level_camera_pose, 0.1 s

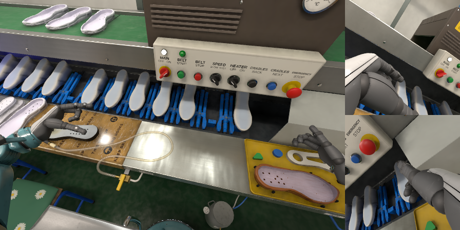R 380 411 217, -89 18 43, 46 27 84, 0, tips 65 96 80, 23 74 100, 5 76 106. L -284 364 297, 97 18 14, 11 16 -98, 58, tips 15 5 124, 15 -92 127, 6 -44 75. Base. Head 12 50. Camera 587, 0 77 64, 100 0 0
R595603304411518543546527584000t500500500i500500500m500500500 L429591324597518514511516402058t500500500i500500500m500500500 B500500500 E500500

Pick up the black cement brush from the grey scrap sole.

R589601304409516539541513590000i500499501m500499501 L421594327593533516510521403048t500492500i500505494
